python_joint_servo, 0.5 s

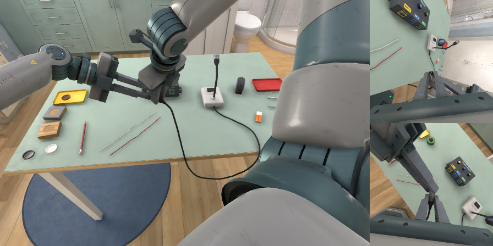R joints -33 131 27 138 76 -55 75, 508 -328 1001, 39 -8 -92, 8 -99 12, 18. L joints 88 -5 -94 64 -37 56 32, 541 -317 1008, -43 -73 -53, -6 -57 82, 18. Torso joints 674. Camera 112 -58 1398, 48 -47 -74, -70 -71 0
right.servo_j([-0.580, 2.288, 0.470, 2.417, 1.331, -0.956, 1.317])
right.gripper.move(0.018)
left.servo_j([1.539, -0.080, -1.638, 1.113, -0.637, 0.981, 0.561])
left.gripper.move(0.018)
torso.move(0.674)

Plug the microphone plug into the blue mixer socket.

right.servo_j([-0.581, 2.289, 0.470, 2.416, 1.332, -0.955, 1.314])
right.gripper.move(0.000)
left.servo_j([1.548, -0.061, -1.631, 1.118, -0.632, 0.999, 0.560])
left.gripper.move(0.030)
